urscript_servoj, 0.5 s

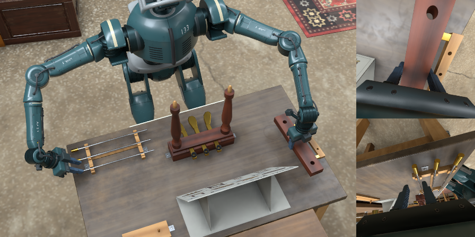R joints 87 80 -122 69 -36 74 57, 362 -481 73, 1 65 -76, -100 0 -1, 34. L joints 86 49 -109 62 98 -70 17, 547 413 71, 0 1 -100, -8 100 1, 56. Torso joints 327. Base. Camera 1405 -355 1750, -56 16 -82, 31 95 -2
servoj([1.5211, 1.4019, -2.1308, 1.2065, -0.6196, 1.2958, 1.0030]) # right
rq_move(177) # right
servoj([1.5066, 0.8527, -1.9037, 1.0804, 1.7117, -1.2212, 0.2897]) # left
rq_move(126) # left
set_torso([0.327])
set_base([0.000, 0.000, 0.0000])

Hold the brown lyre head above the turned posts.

servoj([1.5247, 1.4046, -2.1298, 1.2084, -0.6225, 1.2985, 1.0059]) # right
servoj([1.7315, 0.9726, -1.8982, 1.4487, 1.6780, -1.3927, 0.3199]) # left
rq_move(149) # left
set_torso([0.326])
